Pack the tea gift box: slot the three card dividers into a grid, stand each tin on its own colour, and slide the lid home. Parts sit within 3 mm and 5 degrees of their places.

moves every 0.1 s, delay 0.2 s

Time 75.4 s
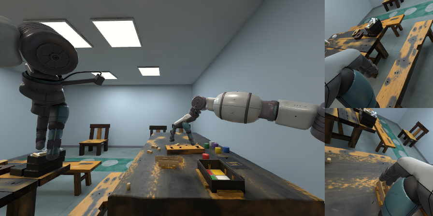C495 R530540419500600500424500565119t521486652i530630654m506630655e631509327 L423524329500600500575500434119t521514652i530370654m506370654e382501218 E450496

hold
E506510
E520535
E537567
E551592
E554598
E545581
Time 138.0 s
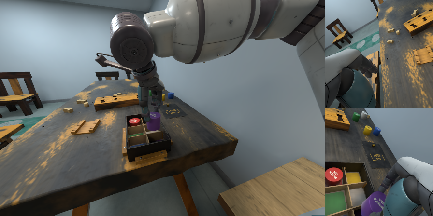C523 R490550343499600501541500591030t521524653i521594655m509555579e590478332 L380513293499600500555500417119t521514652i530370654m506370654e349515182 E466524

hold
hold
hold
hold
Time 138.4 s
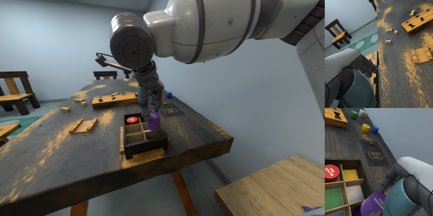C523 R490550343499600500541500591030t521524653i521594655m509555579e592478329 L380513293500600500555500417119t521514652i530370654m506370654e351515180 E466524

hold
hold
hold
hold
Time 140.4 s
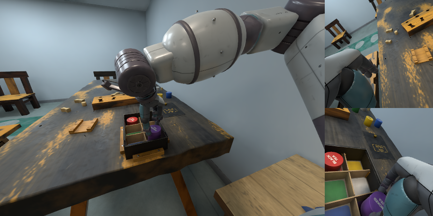C523 R490566343499600500541500591030t521524653i521594655m509555579e589482334 L380513293500600500555500417119t521514652i530370654m506370654e350515180 E466524

R500506500
R500506500
R500506500
R500506499
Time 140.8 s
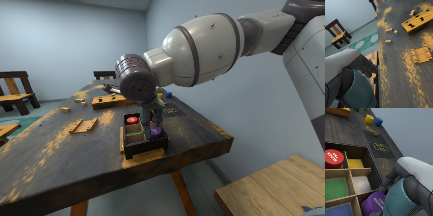C523 R490568343499600500541500591030t521524653i521594655m509555579e588483335 L380513293500600500555500417119t521514652i530370654m506370654e350515180 E466524

R500506499
R500505500
R500505500
R500505500
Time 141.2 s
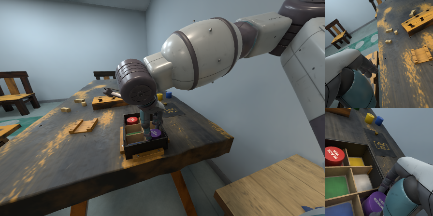C523 R490571343499600500541500591030t521524653i521594655m509555579e588484335 L380513293500600500555500417119t521514652i530370654m506370654e350515180 E466524

hold
hold
hold
R500499500
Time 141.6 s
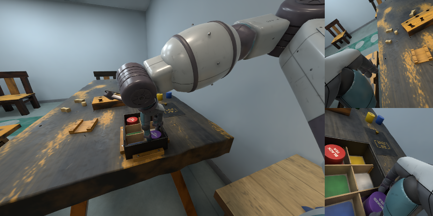C523 R490573343499600500541500591030t521524653i521594655m509555579e587484336 L380513293500600500555500417119t521514652i530370654m506370654e350515180 E466524

hold
hold
R500500501
hold
hold
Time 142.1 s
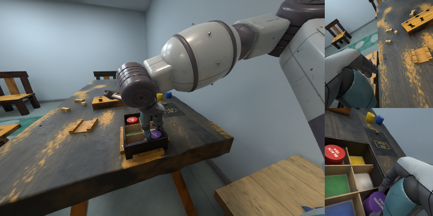C523 R490572343499600500541500591030t521524653i521594655m509555579e587484336 L380513293500600500555500417119t521514652i530370654m506370654e350515180 E466524

hold
Rt500505499i501494499
Rt500499500i500499500
Ri500501500
hold
R499498500t501500500i500501500
R499495500t500499500i500501500
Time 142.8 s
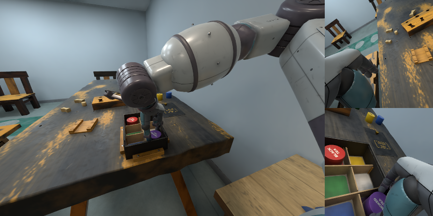C523 R490572343499600500541500591033t521522653i521594655m509555579e587484336 L380513293500600500555500417119t521514652i530370654m506370654e350515180 E466524

R499489500e502499499
R500483500m500500501
R500478500m500499506
R500474500i500499500m500498509
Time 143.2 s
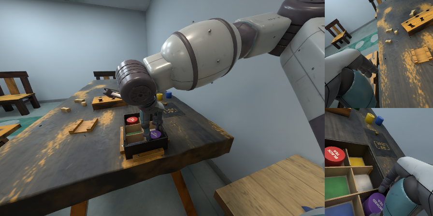C523 R490570343499600500541500591034t522521653i521596655m509555579e588484336 L380513293500600500555500417119t521514652i530370654m506370654e350515180 E466524

R500474500m500499509
R499479500m500500507
R500487500
R500494501
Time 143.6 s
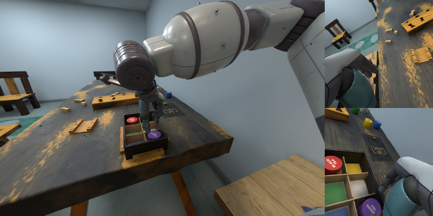C523 R490560343499600500541500591033t521521653i521595655m509553588e590481332 L380513293500600500555500417119t521514652i530370654m506370654e350515180 E466524

R500499501
Re499503502
Rm500500501
hold
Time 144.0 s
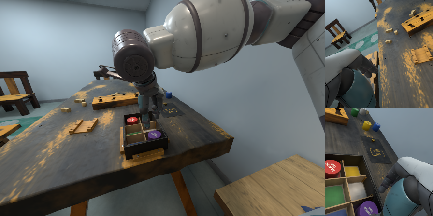C523 R490557343499600500541500591033t521521653i521595655m509554592e591479331 L380513293500600500555500417119t521514652i530370654m506370654e350515180 E466524

B503499500
B511497500
B522495500
B535492500
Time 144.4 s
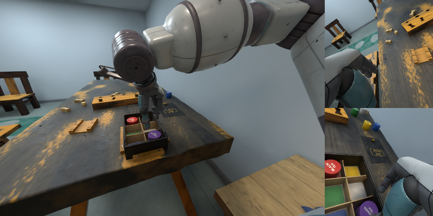C523 R490557343499600500541500591033t521521653i521595655m509554593e590480332 L380513293500600500555500417119t521514652i530370654m506370654e350515181 E466524

B546489500
B555486500
B561484500
B564484500
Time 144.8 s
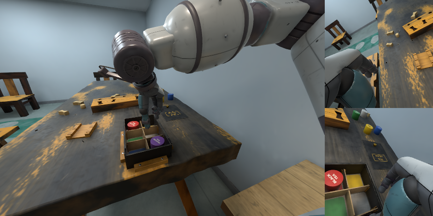C523 R490557343499600501541500591033t521521653i521595655m509554593e590480333 L380513293499600500555501417119t521514652i530370654m506370654e350515181 E466524

B566484500
B565484499
B562484500
B556486500
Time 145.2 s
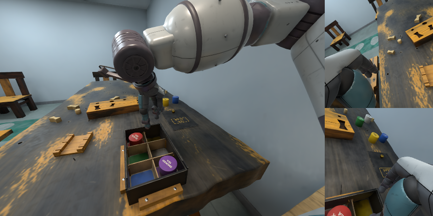C523 R490557343499600500541500591033t521521653i521595655m509554593e590480332 L380513293500600500555500417119t521514652i530370654m506370654e350515180 E466524

B548488500
B539490499
B528493500
B516496500
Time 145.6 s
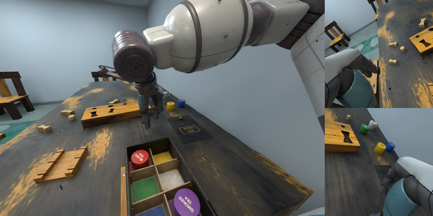C524 R490557343500600500541500591033t521521653i521595655m509554593e590480333 L380513293500600499555500417119t521514652i530370654m506370654e350515182 E466524

hold
hold
hold
hold
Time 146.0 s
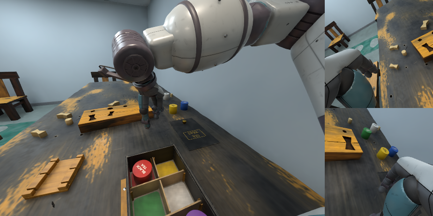C524 R490557343500600500541500591033t521521653i521595655m509554593e591480331 L380513293500600499555499417119t521514652i530370654m506370654e351515179 E466524

hold
hold
hold
hold
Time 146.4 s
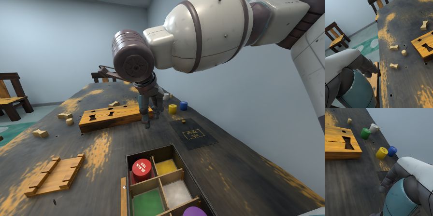C523 R490557343499600500541500591033t521521653i521595655m509554593e590480332 L380513293500600500555500417119t521514652i530370654m506370654e350515180 E466524

hold
hold
R500501509t500499500i500501500
R500501519500498500500t500496500i500504500
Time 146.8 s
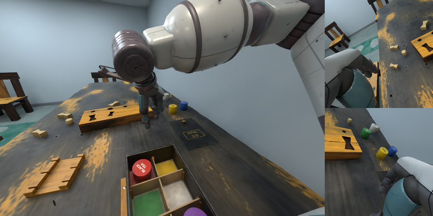C523 R490557343499600500541500591033t521521653i521595655m509554593e590480332 L380513293500600500555500417119t521514652i530370654m506370654e350515181 E466524

R501501531500494500500t500492500i500508500
R501502540500490500500
R501502546500486500500e521523507
R501502549501482500500
